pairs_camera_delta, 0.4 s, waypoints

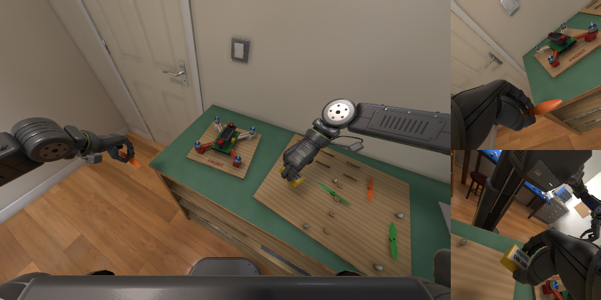R 209 74 469, 0 64 77, -83 42 -35, 29, tips 13 18 105, 20 59 105, 5 59 105, -8 35 47, -18 35 43. L -321 23 494, 1 64 77, -28 74 -61, 9, tips 12 -27 105, 20 -47 105, 4 -50 105, -9 -36 47, -18 -35 43. Base. Head 0 50. Camera 564, 1 -64 -77

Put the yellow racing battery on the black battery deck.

R: position x=+10 y=+4 z=-4 rotation rx=+0.3 ry=-0.3 rz=+0.3 grip=-14 thumb thumb_x=+2 thumb_y=+19 thumb_z=-4 index index_x=-1 index_y=-10 index_z=-3 middle middle_x=+0 middle_y=-8 middle_z=-3 ring ring_x=+0 ring_y=-1 ring_z=+1 little little_x=+0 little_y=+0 little_z=+0 | L: position x=+9 y=+1 z=-9 rotation rx=+0.0 ry=-0.4 rz=+0.3 grip=-9 thumb thumb_x=+2 thumb_y=-13 thumb_z=-4 index index_x=-2 index_y=+7 index_z=-3 middle middle_x=+1 middle_y=+5 middle_z=-2 ring ring_x=+0 ring_y=+0 ring_z=+0 little little_x=+0 little_y=+0 little_z=+0 | base forward=+4 left=+10 turn_left=+1.0
